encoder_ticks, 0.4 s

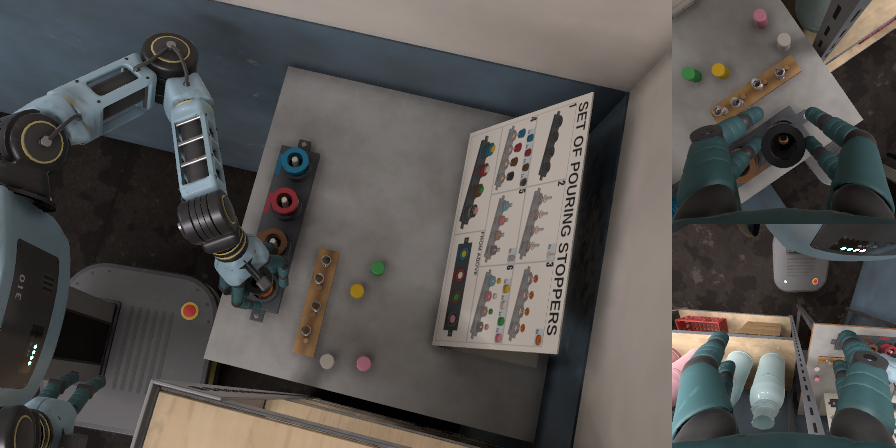R joints 107 42 -54 132 -46 113 -167, 234 -134 348, 0 0 -100, 0 100 0, 112, tips 19 -66 131, 19 66 131, -19 66 131, -19 -66 131. L joints 40 53 -47 135 -122 86 -64, 413 125 113, 33 -27 -91, -64 -77 0, 42, tips 19 30 131, 19 -29 131, -19 -31 131, -19 31 131. Torso joints 685. Base. Camera 573 -37 1295, -5 24 -97, 99 16 -1
3260,2530,1433,3552,1522,3334,152,112,19,-66,131,19,66,131,-19,66,131,-19,-66,131,2506,2654,1508,3581,658,3024,1323,42,19,30,131,19,-29,131,-19,-31,131,-19,31,131,685,0,0,2048

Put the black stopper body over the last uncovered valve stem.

3260,2530,1433,3552,1522,3334,152,112,19,-66,131,19,66,131,-19,66,131,-19,-66,131,2482,2661,1493,3574,631,2995,1316,43,19,30,131,19,-29,131,-19,-23,129,-19,23,130,685,0,0,2048
